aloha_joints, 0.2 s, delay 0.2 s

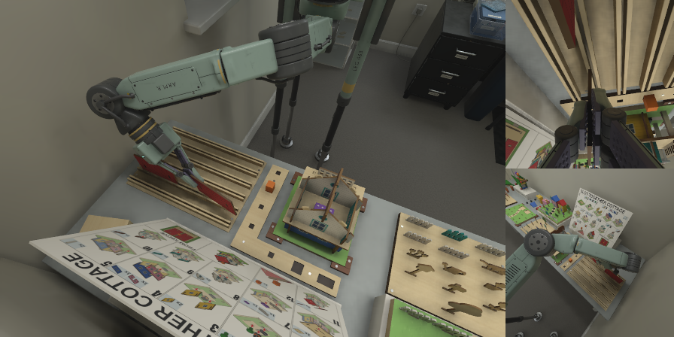R joints -8 113 111 76 86 110 43, 782 -120 95, 6 65 -76, -98 18 8, 3. Torso joints 607. Base. Camera 1004 153 621, -50 -24 -83, -43 90 -1
[-0.137, 1.965, 1.940, 1.320, 1.494, 1.926, 0.754, 0.03, 0.607, 0.000, 0.000, 0.000]

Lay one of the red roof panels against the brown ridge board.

[-0.402, 2.067, 1.903, 1.609, 1.598, 1.797, 1.049, 0.00, 0.607, 0.000, 0.000, 0.000]
